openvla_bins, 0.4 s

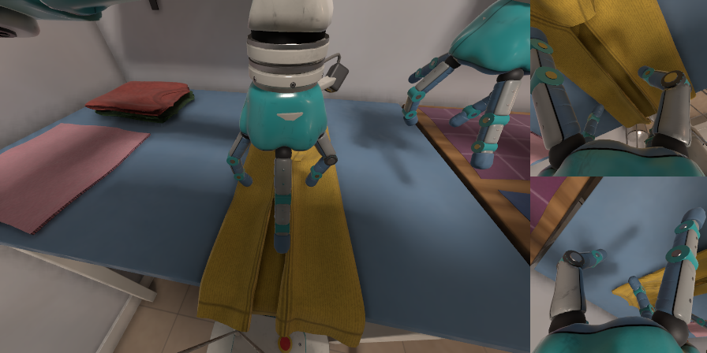R 252 -86 261, 2 58 81, -100 -5 6, 48, tips 0 -30 123, 92 0 112, 0 31 123, -96 0 108. L 19 3 241, 2 68 74, 100 1 -3, 72, tips 0 43 123, 96 0 108, 0 -43 123, -93 0 111. Base. Head 9 46. Camera 1030, 0 -70 -72

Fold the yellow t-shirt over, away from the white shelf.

123 125 133 132 124 119 96 128 128 128 128 128 128 128 128 128 128 128 128 114 111 131 134 98 88 146 128 128 128 128 128 128 128 128 128 129 128 129 128 128 128 128 128
